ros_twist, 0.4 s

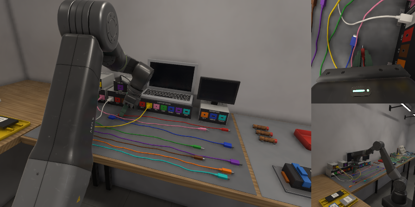R 562 269 16, -24 36 -90, 83 55 0, 10. Base. Camera 27 -227 392, 79 46 -40, 53 -85 6

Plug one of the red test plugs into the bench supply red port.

twist: {linear: {x: -0.013, y: 0.030, z: 0.097}, angular: {x: 0.00, y: 0.01, z: -0.09}}
gripper: {position: 0.000}
cmd_vel: {linear: {x: 0.000, y: 0.000}, angular: {z: 0.000}}
